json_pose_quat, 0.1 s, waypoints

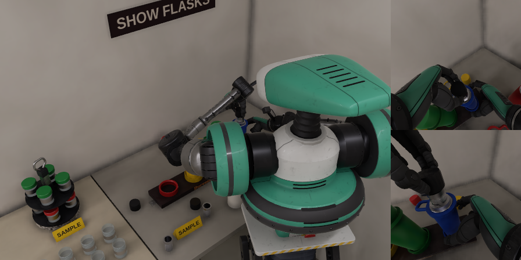R 545 16 112, 0 72 -69, 100 0 0, 84, tips 15 -3 124, 24 96 125, 7 96 125, -10 40 66, -22 39 59. L 544 39 240, 9 -24 -97, -93 -37 0, 33, tips 15 -22 124, 24 -71 125, 6 -70 125, -10 -43 56, -22 -42 51. Base. Camera -723 358 1116, 80 -8 -60, -13 -99 -3
{"right": {"position": [0.545, 0.016, 0.112], "rotation": [0.278, -0.651, -0.650, -0.276], "gripper": 0.084, "thumb": [0.015, -0.003, 0.124], "index": [0.024, 0.096, 0.125], "middle": [0.007, 0.096, 0.125], "ring": [-0.010, 0.040, 0.066], "little": [-0.022, 0.039, 0.059]}, "left": {"position": [0.544, 0.039, 0.240], "rotation": [0.073, 0.822, -0.555, 0.106], "gripper": 0.033, "thumb": [0.015, -0.022, 0.124], "index": [0.024, -0.071, 0.125], "middle": [0.006, -0.070, 0.125], "ring": [-0.010, -0.043, 0.056], "little": [-0.022, -0.042, 0.051]}, "base": [0.000, 0.000, 0.000]}

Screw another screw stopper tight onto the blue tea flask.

{"right": {"position": [0.545, 0.029, 0.099], "rotation": [0.277, -0.652, -0.650, -0.277], "gripper": 0.075, "thumb": [0.015, 0.006, 0.125], "index": [0.024, 0.091, 0.126], "middle": [0.007, 0.092, 0.125], "ring": [-0.010, 0.039, 0.065], "little": [-0.021, 0.039, 0.058]}, "left": {"position": [0.544, 0.039, 0.228], "rotation": [0.073, 0.822, -0.554, 0.107], "gripper": 0.019, "thumb": [0.017, -0.052, 0.114], "index": [0.022, -0.055, 0.121], "middle": [0.006, -0.055, 0.119], "ring": [-0.010, -0.041, 0.057], "little": [-0.021, -0.042, 0.051]}, "base": [-0.001, 0.000, 0.000]}
